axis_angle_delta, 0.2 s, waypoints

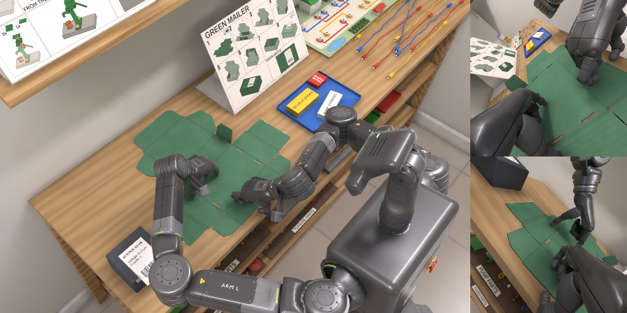R 406 37 818, 8 3 -100, 94 33 8, 28, tips 15 17 107, 16 76 108, 6 44 74, -10 40 66, -22 39 59. L 555 77 834, 2 -2 -100, -4 100 -2, 68, tips 16 11 123, 15 -99 125, 6 -44 74, -10 -40 66, -22 -39 59. Base. Camera -11 593 2018, 39 -45 -81, -74 -67 2

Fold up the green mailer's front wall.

right position: 0.6 -0.1 -0.3; rotation: 0.31 -0.83 -0.47 0.1; gripper: 2.8; thumb: 0.2 0.0 0.0; index: 0.0 0.0 0.0; middle: 0.0 0.0 0.0; ring: 0.0 0.0 0.0; little: 0.0 0.0 0.0
left position: -0.4 0.3 -2.2; rotation: 0.38 0.88 -0.30 1.1; gripper: 5.3; thumb: 0.3 -0.5 0.1; index: 0.3 1.0 0.2; middle: 0.0 0.0 0.0; ring: 0.0 0.0 0.0; little: 0.0 0.0 0.0
base: 0.0 0.0 0.0
